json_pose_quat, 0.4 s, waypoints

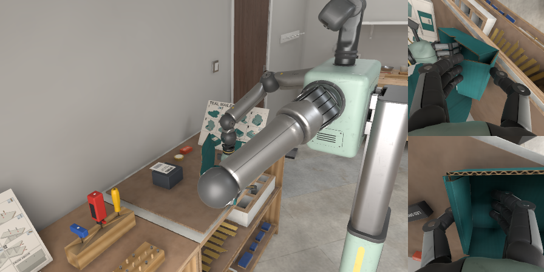R 532 -85 853, 5 -9 -99, -41 90 -11, 54, tips 0 -35 145, 23 35 147, 0 37 147, -23 34 147. L 411 101 912, 42 -63 -66, -28 60 -75, 52, tips 0 36 145, 23 -32 146, 0 -34 146, -23 -33 146. Base. Camera -132 1039 1654, 54 -74 -40, -82 -57 -3
{"right": {"position": [0.532, -0.085, 0.853], "rotation": [0.013, -0.213, 0.976, -0.051], "gripper": 0.054, "thumb": [0.000, -0.035, 0.145], "index": [0.023, 0.035, 0.147], "middle": [0.000, 0.037, 0.147], "ring": [-0.023, 0.034, 0.147]}, "left": {"position": [0.411, 0.101, 0.912], "rotation": [0.140, -0.222, 0.883, -0.390], "gripper": 0.052, "thumb": [0.000, 0.036, 0.145], "index": [0.023, -0.032, 0.146], "middle": [0.000, -0.034, 0.146], "ring": [-0.023, -0.033, 0.146]}, "base": [0.000, 0.000, 0.000]}

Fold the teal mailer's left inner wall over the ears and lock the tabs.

{"right": {"position": [0.530, -0.090, 0.843], "rotation": [0.010, -0.214, 0.975, -0.066], "gripper": 0.051, "index": [0.023, 0.038, 0.147], "middle": [0.000, 0.034, 0.148], "ring": [-0.023, 0.039, 0.148]}, "left": {"position": [0.427, 0.087, 0.909], "rotation": [0.134, -0.220, 0.907, -0.334], "gripper": 0.049, "thumb": [0.000, 0.035, 0.145], "index": [0.023, -0.035, 0.146], "middle": [0.000, -0.033, 0.146]}}
